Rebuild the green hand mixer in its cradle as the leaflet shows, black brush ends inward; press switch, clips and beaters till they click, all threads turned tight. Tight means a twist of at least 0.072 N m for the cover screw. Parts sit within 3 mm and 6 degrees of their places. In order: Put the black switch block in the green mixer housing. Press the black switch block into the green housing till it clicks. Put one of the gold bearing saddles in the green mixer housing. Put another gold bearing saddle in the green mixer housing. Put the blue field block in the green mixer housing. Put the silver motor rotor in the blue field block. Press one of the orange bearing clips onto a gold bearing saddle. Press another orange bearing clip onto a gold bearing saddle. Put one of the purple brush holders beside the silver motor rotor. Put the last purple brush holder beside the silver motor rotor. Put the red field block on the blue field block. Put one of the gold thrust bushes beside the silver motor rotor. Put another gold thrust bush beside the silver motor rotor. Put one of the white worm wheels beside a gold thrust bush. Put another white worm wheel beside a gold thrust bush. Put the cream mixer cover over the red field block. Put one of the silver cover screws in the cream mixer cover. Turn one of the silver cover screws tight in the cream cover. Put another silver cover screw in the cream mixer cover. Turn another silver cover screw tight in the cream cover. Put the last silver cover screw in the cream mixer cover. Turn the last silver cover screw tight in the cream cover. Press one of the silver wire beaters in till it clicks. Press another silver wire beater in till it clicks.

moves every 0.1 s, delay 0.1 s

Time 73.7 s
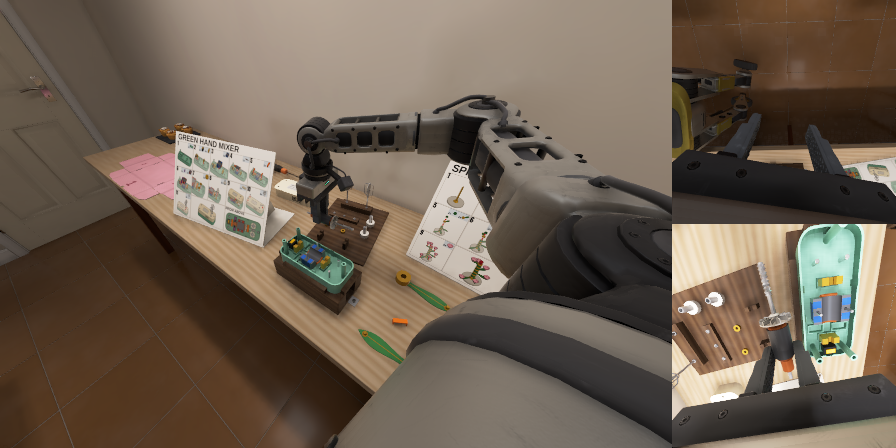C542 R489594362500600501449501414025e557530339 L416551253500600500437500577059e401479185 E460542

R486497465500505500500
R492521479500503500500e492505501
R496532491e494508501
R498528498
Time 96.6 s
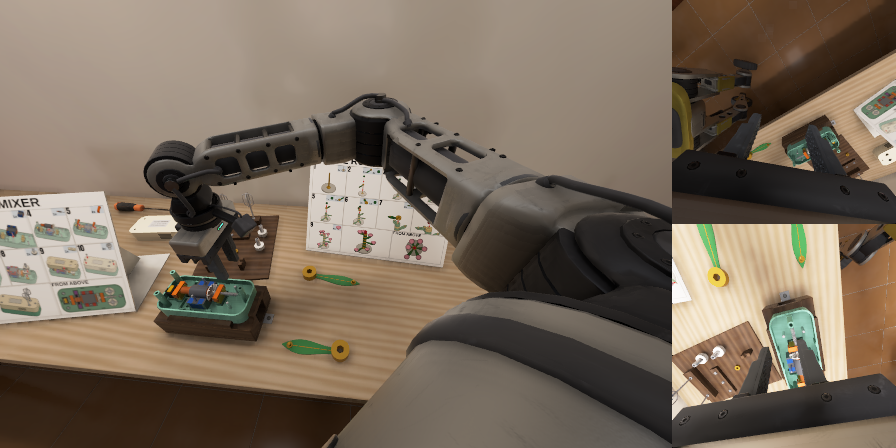C542 R450589320499600500488500401034e517529337 L416551253500600500437500577059e401479185 E460542

R559502518500504499500
R559503518499504499500e562498504
R560502518499505499500e563498499
R560502518500505499500e563499492
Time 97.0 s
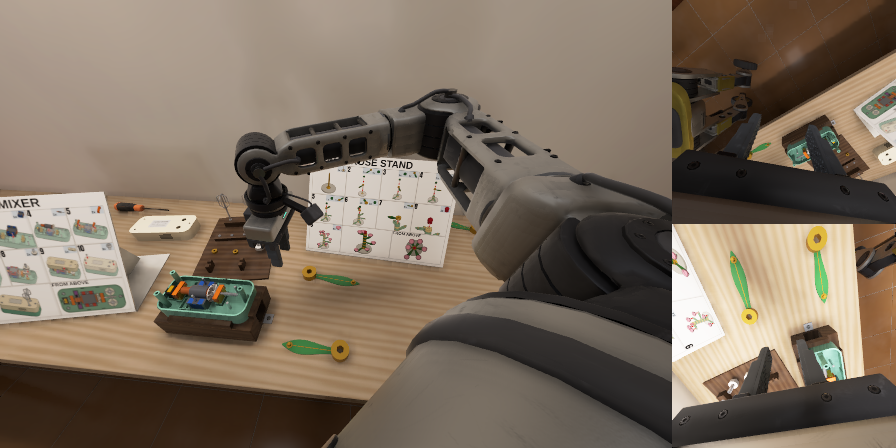C542 R475590327499600500481500402034e543529341 L416552253500600500437500577059e401480185 E460542

R560502518500504499500e562501487
R559502518500504500500e561501480
R559502519500504500500
R559502518500504499500
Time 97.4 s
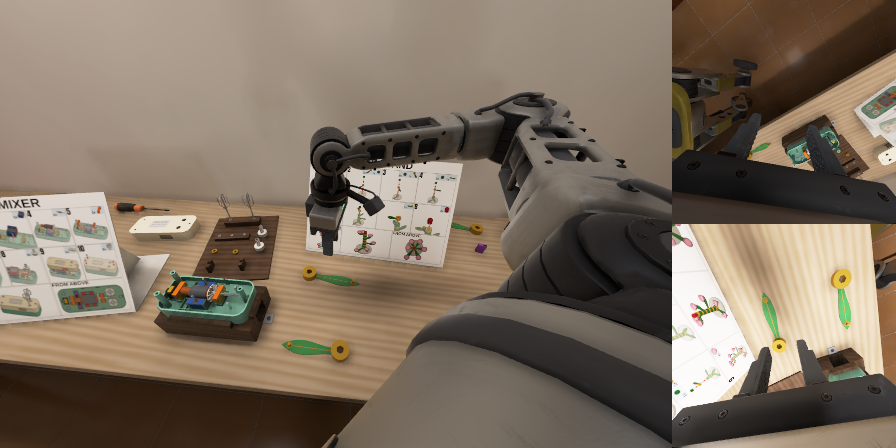C542 R501591335499600500475500403034e570528335 L416552253500600500437500577059e401479185 E460542

R559501518500504499500
R559502518500505499500
R560502519500505499500
R560501519500504500500
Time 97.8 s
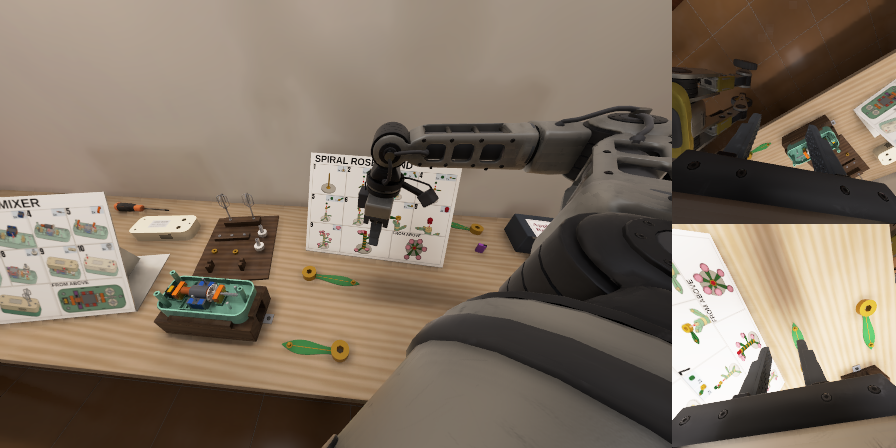C542 R527591343500600500469500405034e592530321 L416552253500600500437500577059e401479185 E460542

R559501518500504500500
R559502518500504499500e522503465
R559502518500505499500e518505469
R558502518500505500500
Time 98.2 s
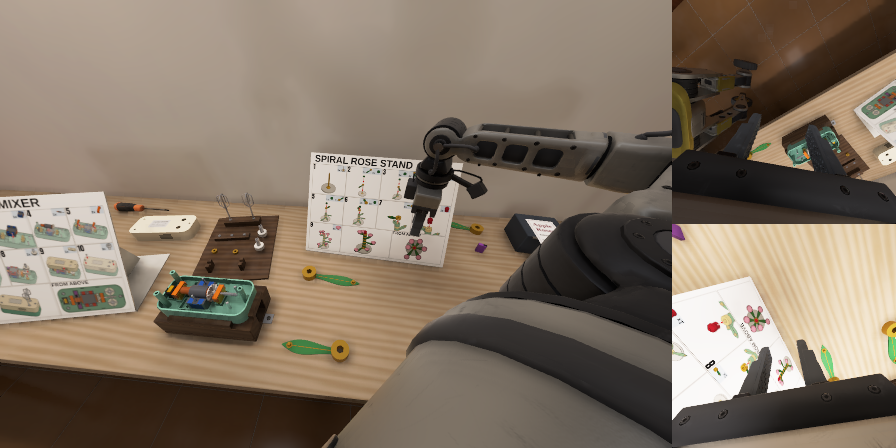C542 R552592351500600500463500407034e605530305 L416551253500600500437500577059e401479185 E460542

R559502518500504500500
R559501519500504499500
R559501519500504499500
R559502518500504499500e502503493
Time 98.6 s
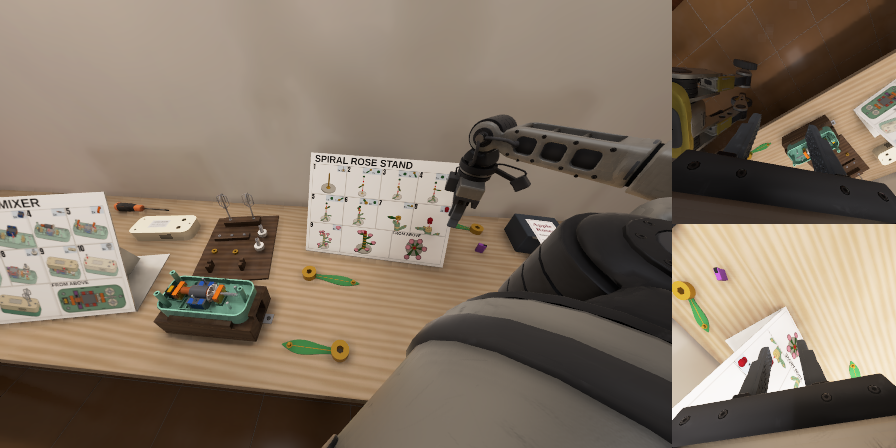C542 R578592359500600499456499410034e610530295 L416552253500600500437500577059e401479185 E460542

R559501518501504499500
R557504518501504500500
R553514517500504500500
R545528515500503499500
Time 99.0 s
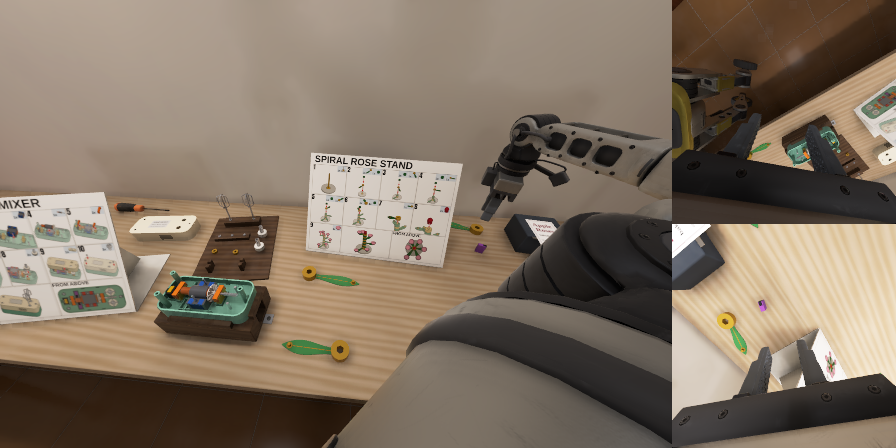C542 R603594366499600500451499413034e611531294 L416552253500600500437500577059e401479185 E460542

R528544510500502499500e491505516
R511553505e490507518
R502547502
R500535501
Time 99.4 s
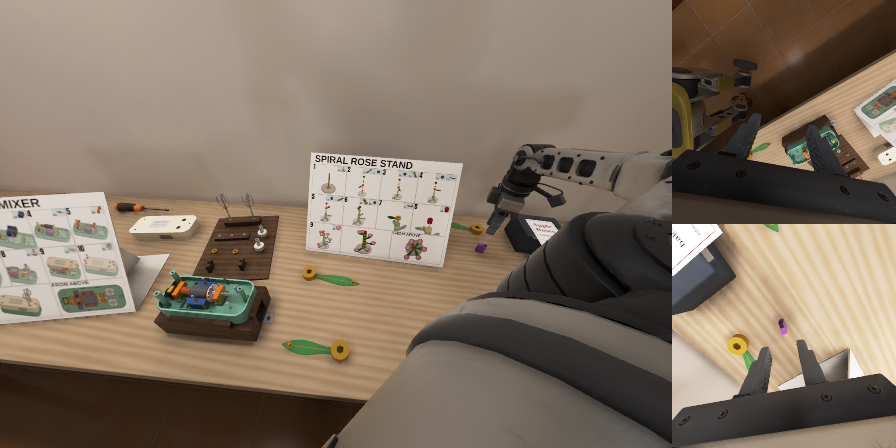C542 R614613369500600499449499414034e607533302 L416552253500600500437500577059e401480185 E460542

R499519500
R499506500
hold
hold
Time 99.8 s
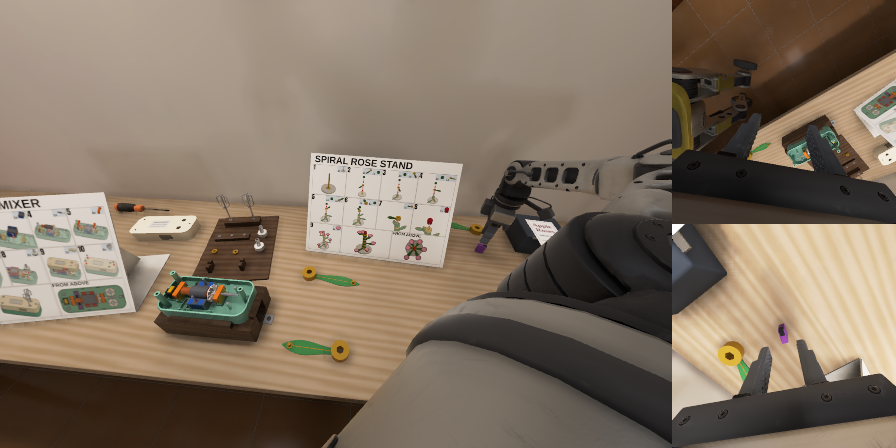C542 R614620369500600500449500414034e605533306 L416552253500600500437500577059e401479185 E460542

R499510500500496500500
R498519500500493500500
R499520500501495500500
R500516500501498500500
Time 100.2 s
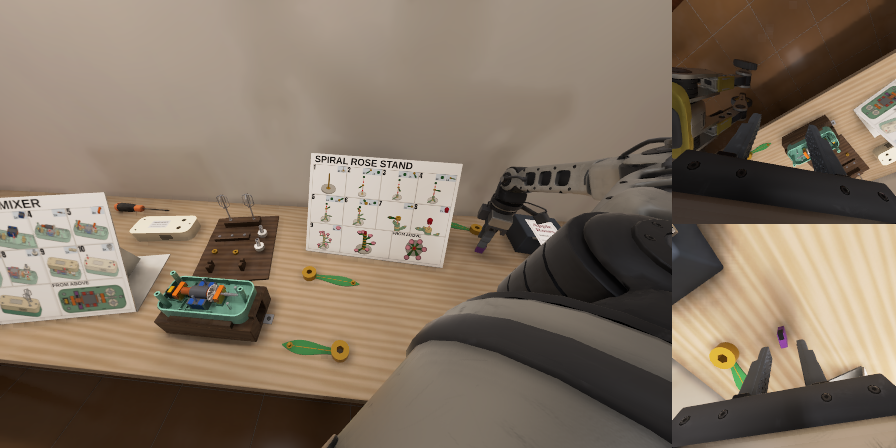C542 R613625369500600500454500411034e603533308 L416552253500600500437500577059e401479185 E460542

R500509500
hold
hold
R500500499500500500466
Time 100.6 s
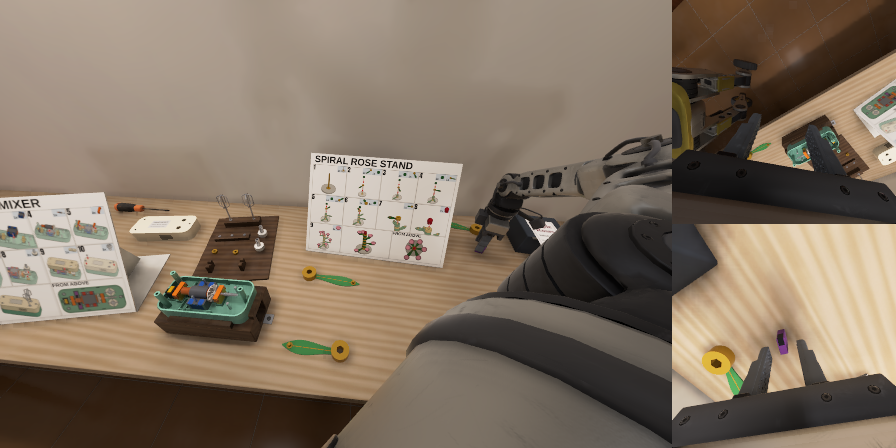C542 R613629369500600500455500411034e601533311 L416552253500600500437500577059e401479185 E460542

hold
hold
hold
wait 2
R500487500499500500500
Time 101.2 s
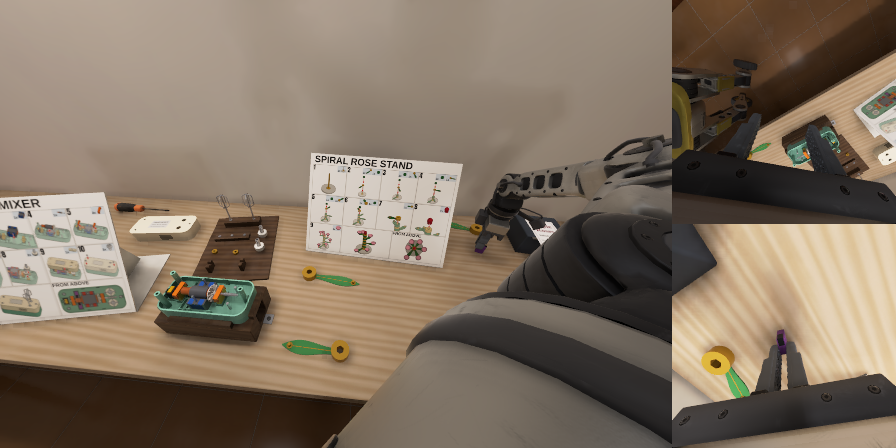C542 R613629369500600500455500411009e602533310 L416552253500600500437500577059e401479185 E460542

R499471500
R500457500500500500500
R500448500
R498442499500501500500
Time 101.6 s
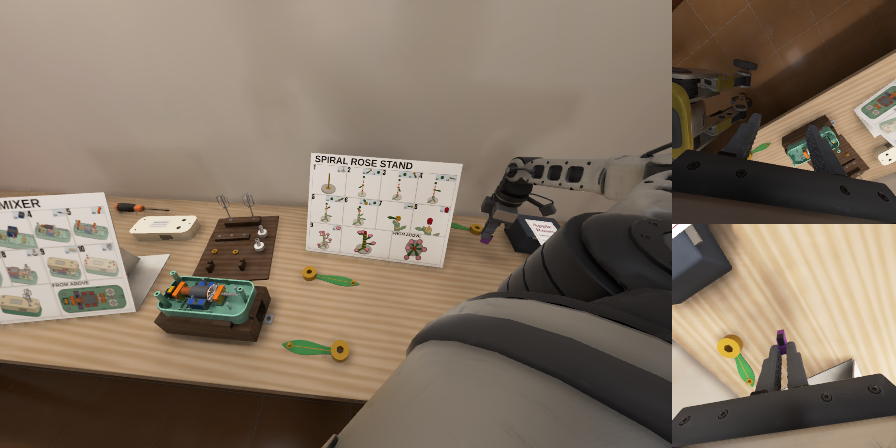C542 R613615369500600500455500411009e606533304 L416552253500600500437500577059e401479185 E460542

R493441498500503500500
R478448494499509500500
R461459490499516500500
R448476487500521500500
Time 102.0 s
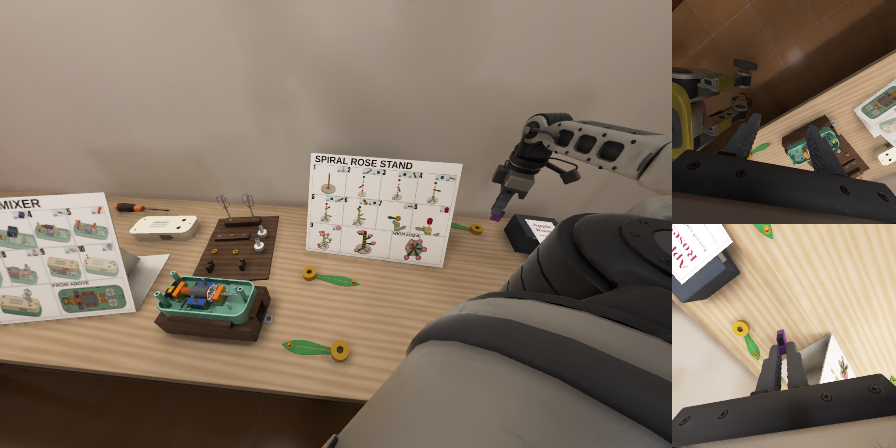C542 R607592368500600500447500415009e610530296 L416552253500600500437500577059e401479185 E460542

R441491485500523500500e502500497
R439499484499525501500e499502503
R438500484499525501500e497501508
R437500484499525501500e494500513
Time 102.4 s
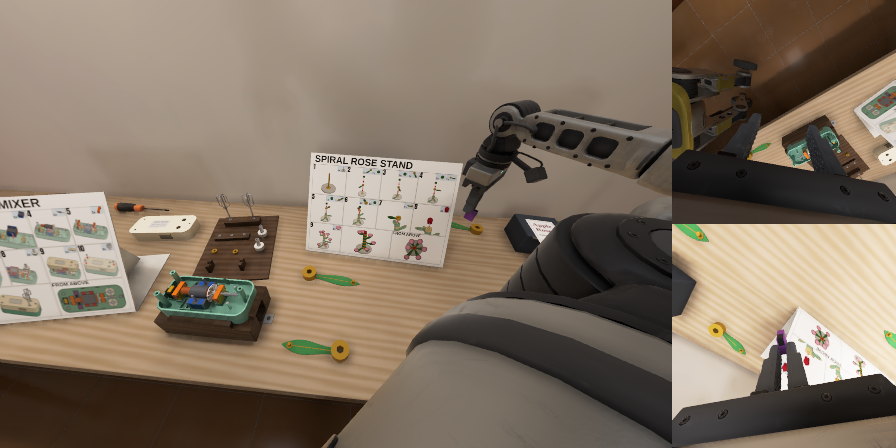C542 R582587361501600500421501439009e611529294 L416552253500600500437500577059e401479185 E460542

R438501483500525501500e492500518
R439501484500525501500e489500522
R442501484500524501500e486500526
R452501487499520501500e486501524
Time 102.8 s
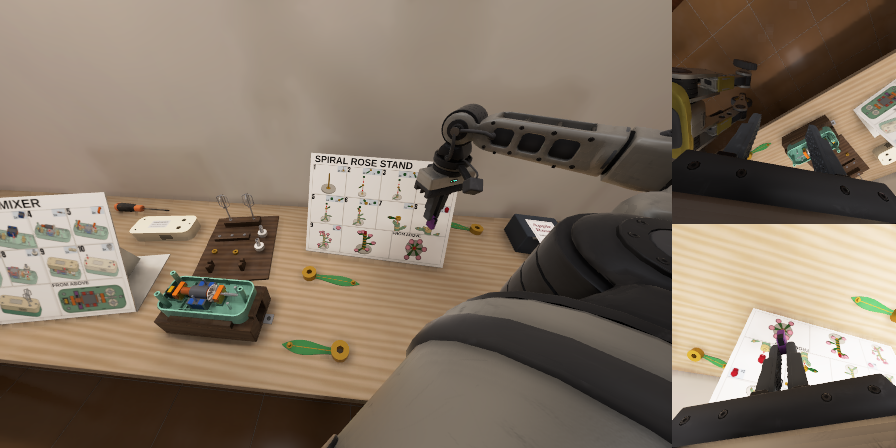C542 R556587354500600500404500471009e607529302 L416552253500600500437500577059e401479185 E460542

R466502491499515500500
R483502496500508500500
R495501499
hold
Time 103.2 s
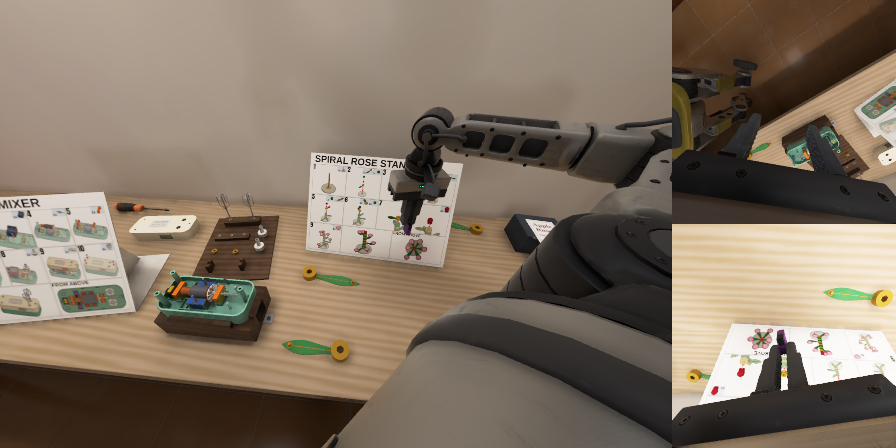C542 R544588351501600500401501489009e602529310 L416552253500600500437500577059e401479185 E460542

hold
R500500500 B500500501
B500500506
B500500516
B500500528
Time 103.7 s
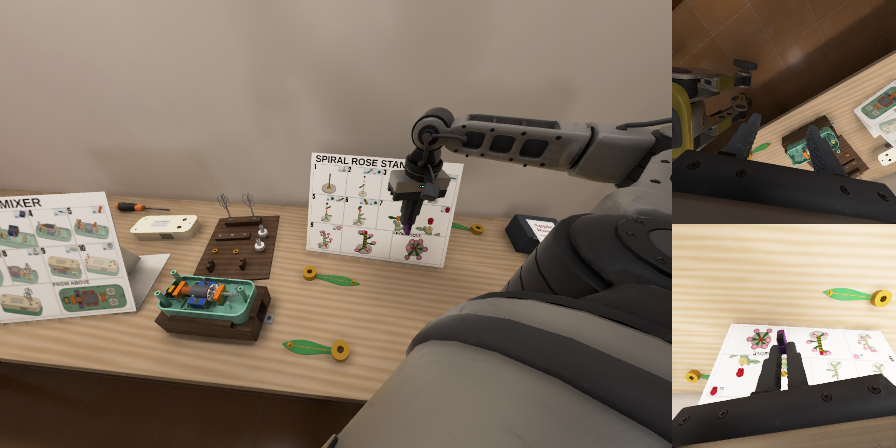C542 R543588351500600500401500489009e602529310 L416552253500600500437500577059e401479185 E460542

R499500500 B500500539
L499500499 B500500549
R499500500 B500500558
L500500499 B500500566
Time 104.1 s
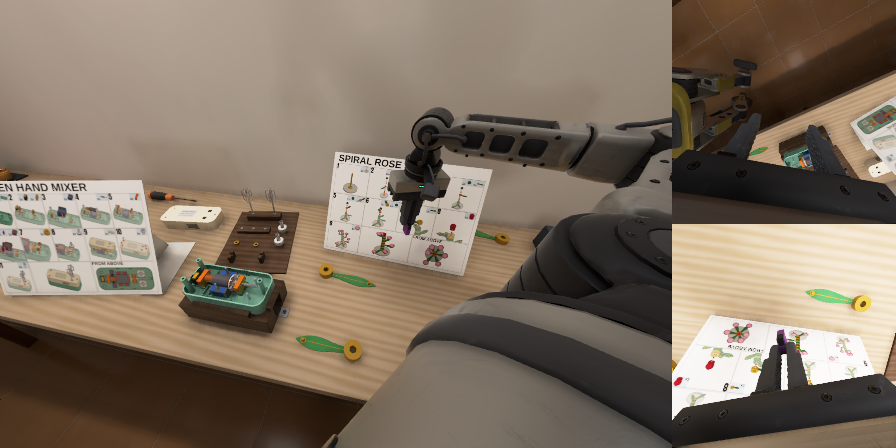C542 R543588351500600500401500489009e602529310 L416552253500600500437500577059e401479185 E460542

B500500571
B500500575
R499500500 B500500578
B500500579
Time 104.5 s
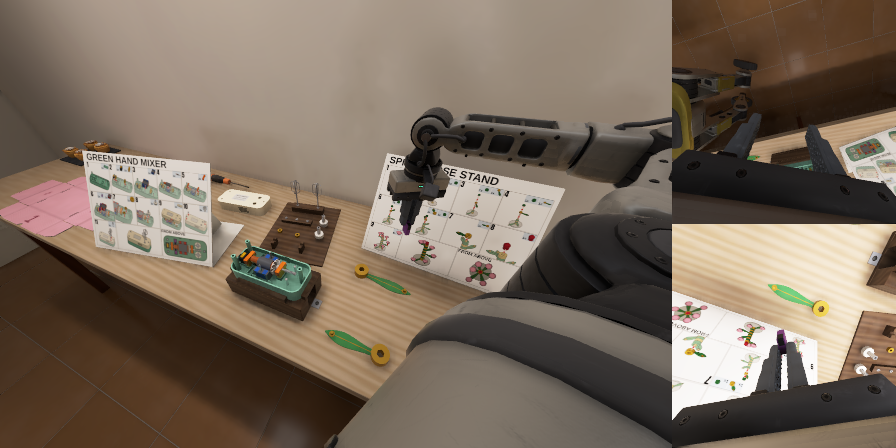C542 R543588351500600500401500489009e602529310 L416552253500600500437500577059e401480184 E460542

B500500578
B500500575
B500500570
B500500564
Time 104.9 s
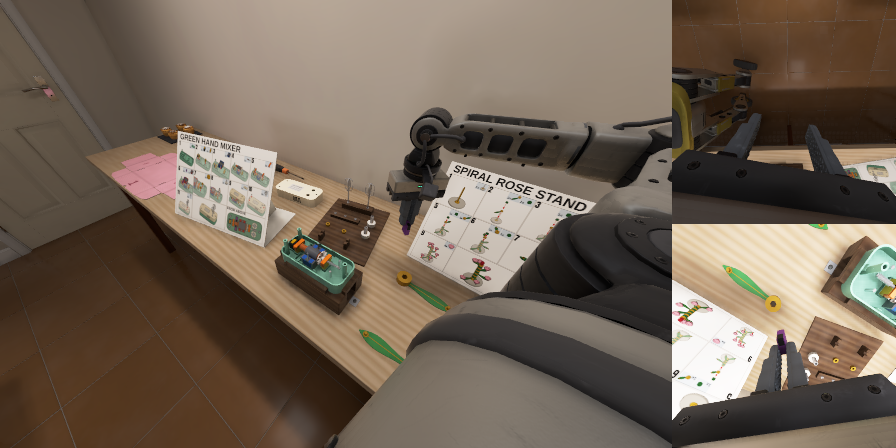C542 R543588351500600500401500489009e602529310 L416552253500600500437500577059e401480184 E460542

R501500500 B500500556
B500500547
B500500537
R501500500 B500500526
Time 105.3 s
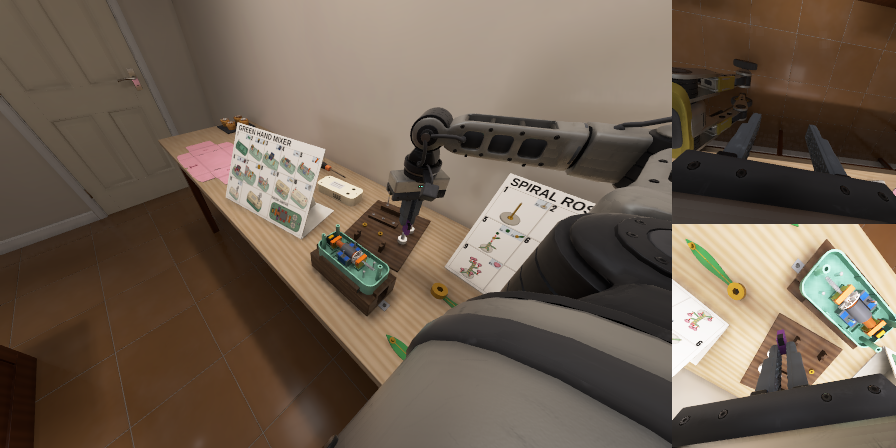C542 R543588351500600500401500489009e602529310 L416552253500600500437500577059e401480184 E460542

L500500501 B500500514
R501500500
R501500500
hold
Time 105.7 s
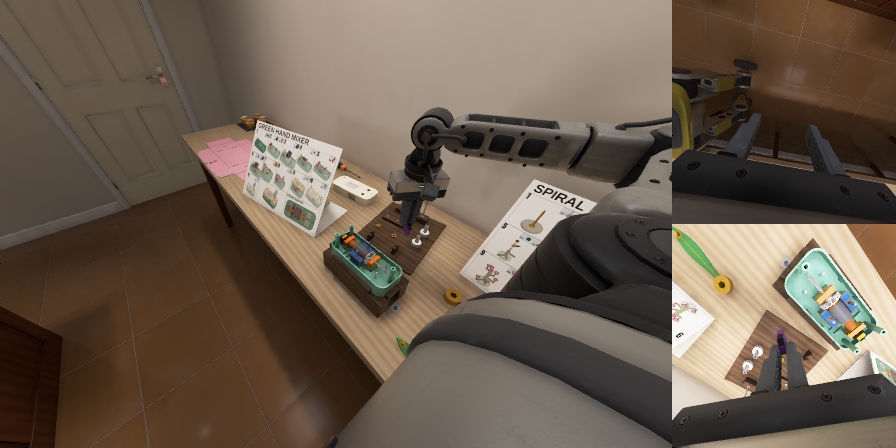C542 R543588351500600500401500489009e602529310 L416552253500600500437500577059e401479185 E460542

hold
hold
R488498503500514500500
R474495505500528500500
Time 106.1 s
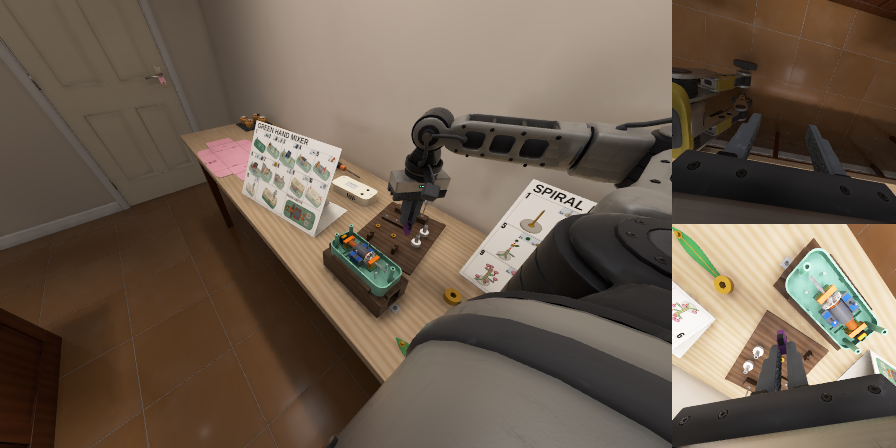C542 R543588351500600500400500491009e602529310 L416552253500600500437500577059e401479185 E460542

R465493507500537500500
R462493508500541500500
R460493508500544500500
R462496507500542500500
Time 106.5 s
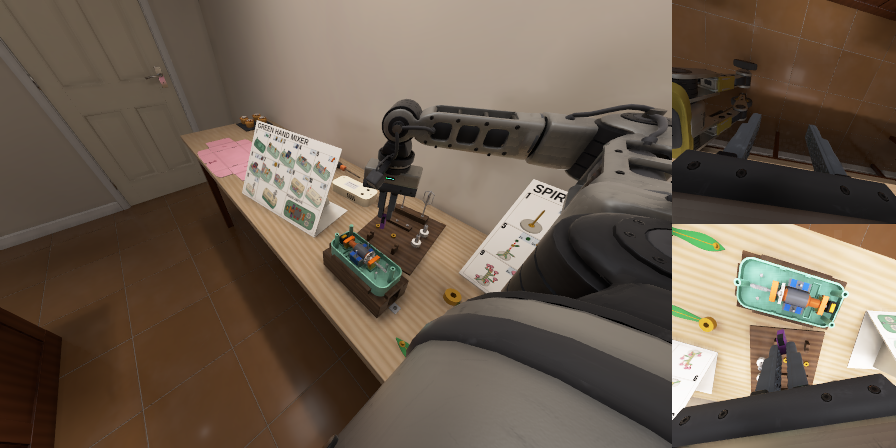C542 R528585354500600500411500545009e594529320 L416552253500600500437500577059e401479185 E460542

R472512505500531500500
R484528504500518501500
R494533502500508501500
R499528500
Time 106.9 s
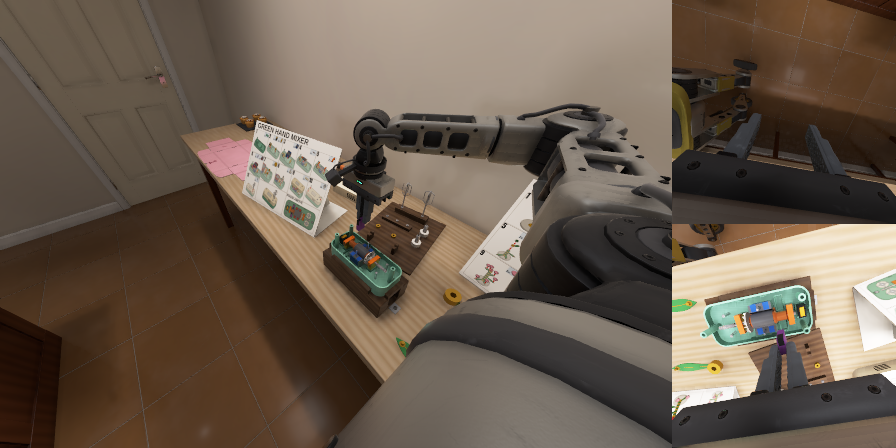C542 R518592357500600499435500576009e584531328 L416552253500600500437500577059e401479185 E460542

R500515500
hold
hold
R501505500
R502510500501500499500
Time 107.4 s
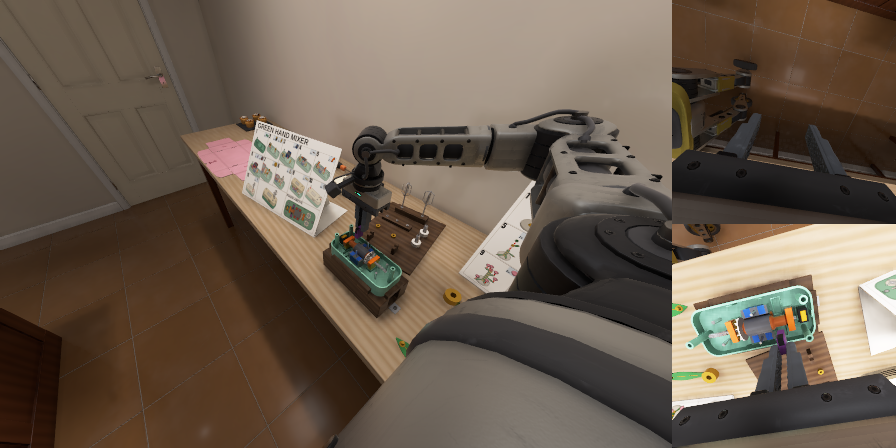C542 R517598357500600500436500577009e583533328 L416552253500600500437500577059e401479185 E460542

R501511500
R500511500e498498502
R500513500
R500515500
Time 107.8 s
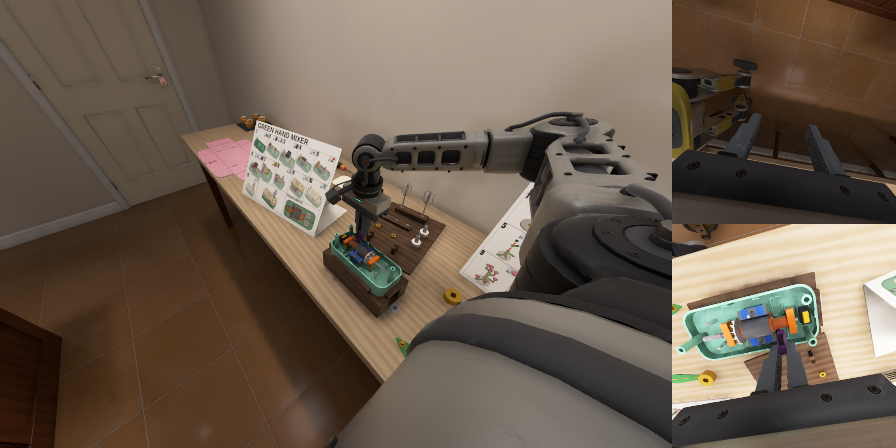C542 R518602356501600500436500577009e582533329 L416552253500600500437500577059e401479185 E460542

R500515500
R500511500
R500506499
R500502500
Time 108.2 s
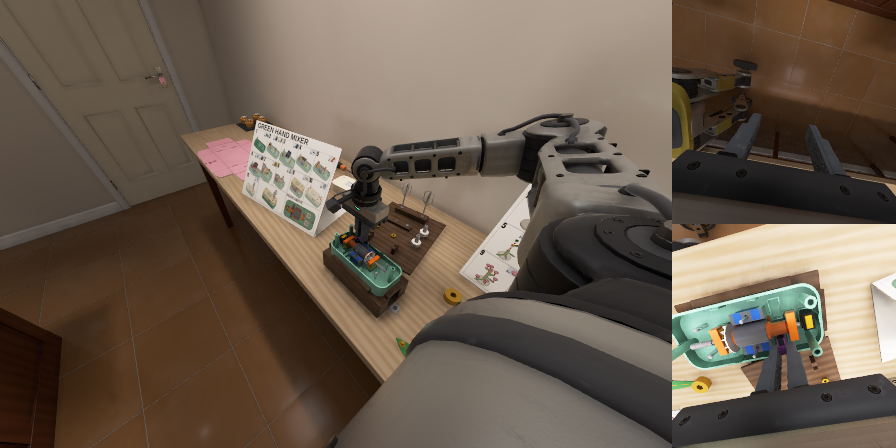C542 R518608357501600501436500577009e582534329 L416552253500600500437500577059e401479185 E460542

hold
hold
R500500500
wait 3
R500500500500500500510
R500500500500500500507
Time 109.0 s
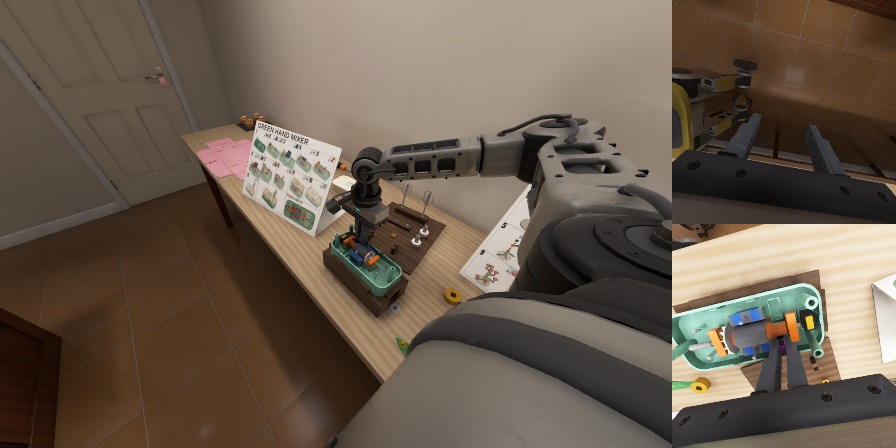C542 R518608357501600501436500577009e581534329 L416552253500600500437500577059e401479185 E460542

hold
hold
R500495500
R500483500
R500470500
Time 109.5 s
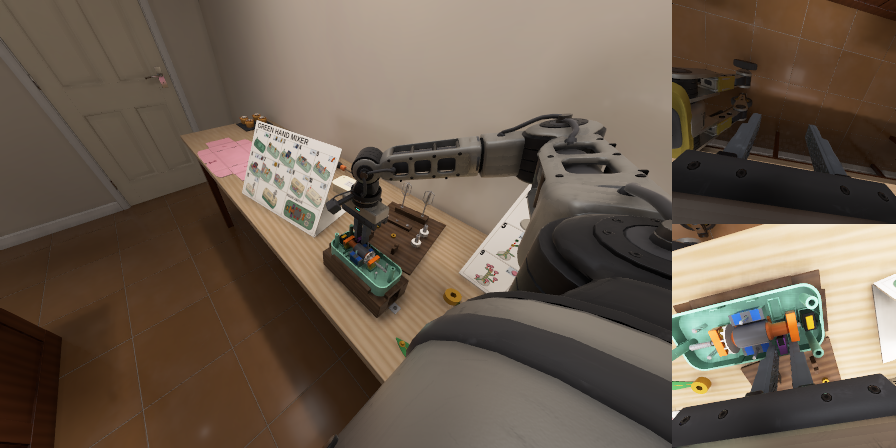C542 R518607357501600501436500577016e582534329 L416552253500600500437500577059e401479185 E460542

R501461500
R504460510504500502500
R510469532513502505500
R516478552521504508540
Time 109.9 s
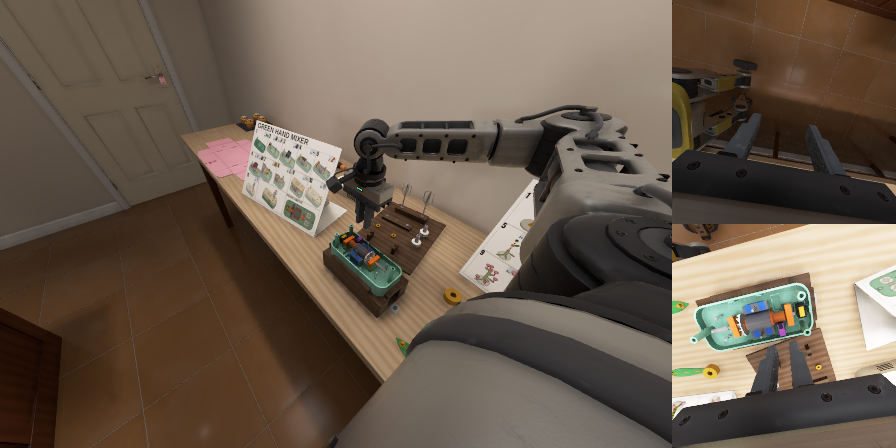C542 R518592358499600503436497576016e585531327 L416552253500600500437500577059e401479185 E460542

R519485561525504509540
R520488563527503510536
R520488564527503510500
R519488559525504509500
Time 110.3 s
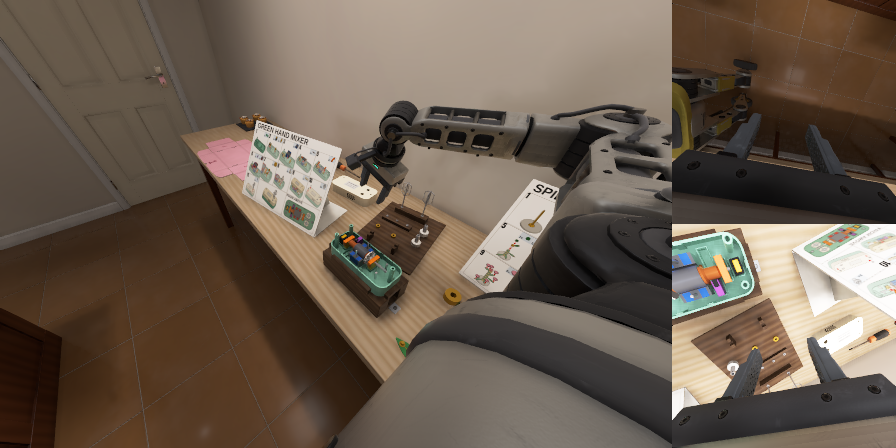C542 R526585382488592537442463573060e592530321 L416552253500600500437500577059e401479185 E460542

R516491546521503507500
R510494531515502505500
R505497515
R501499504502500501500
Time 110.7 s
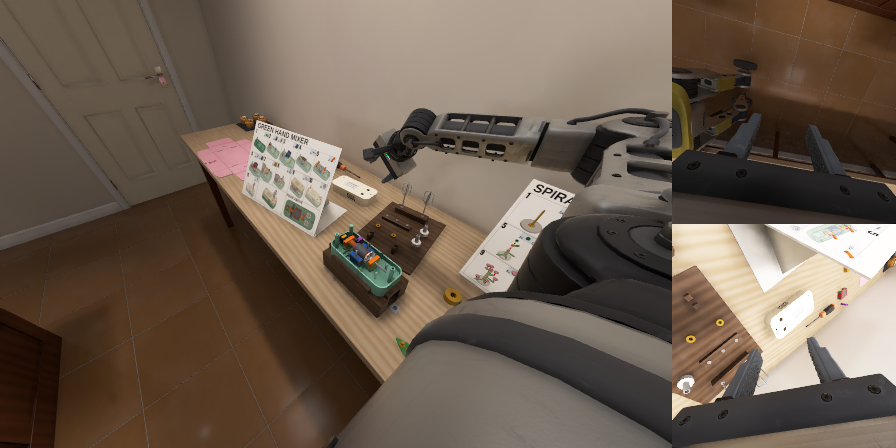C542 R533580402481575563450437560060e595530318 L416552253500600500437500577059e401479185 E460542

hold
hold
R510504497494490495481
R521507493488479491500
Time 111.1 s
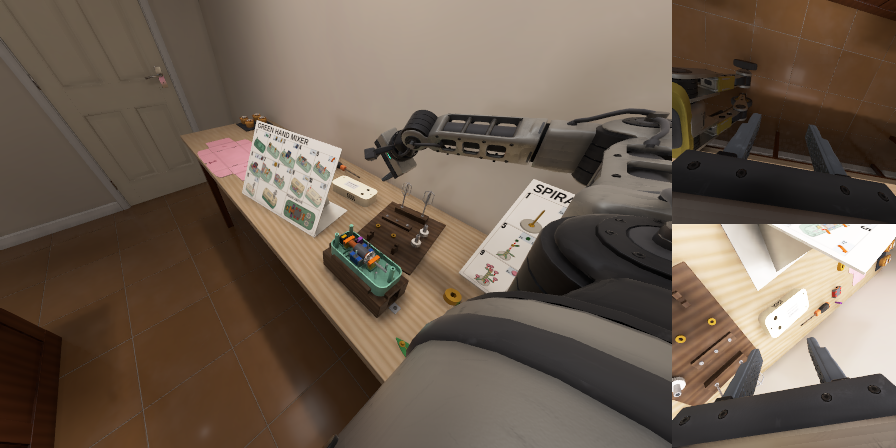C542 R533580403480574564451436559060e595530318 L416552253500600500437500577059e401479185 E460542

R527508490484472489500
R529508488483469488500
R530508487482467487500
R533508486481465486500
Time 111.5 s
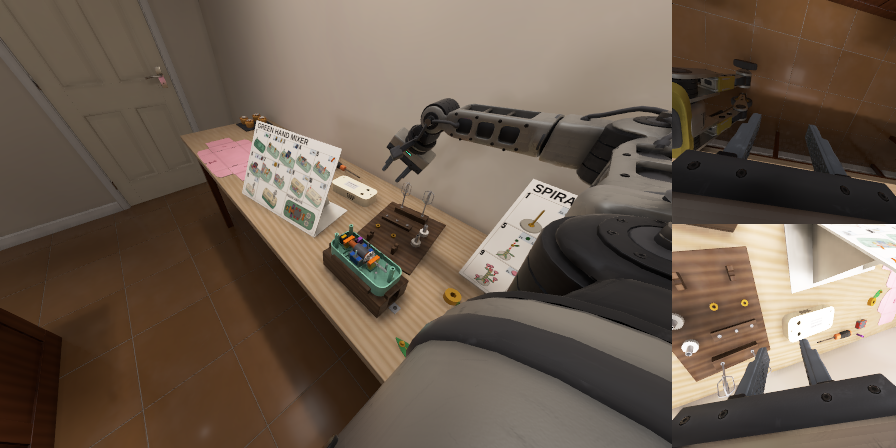C542 R544583400474589538423457547041e596530317 L416552253500600500437500577059e401479185 E460542

R535508486481464486500
R537508486481464486500e475499521 Le500500500
R538507486480464485500
R539505488481465485500
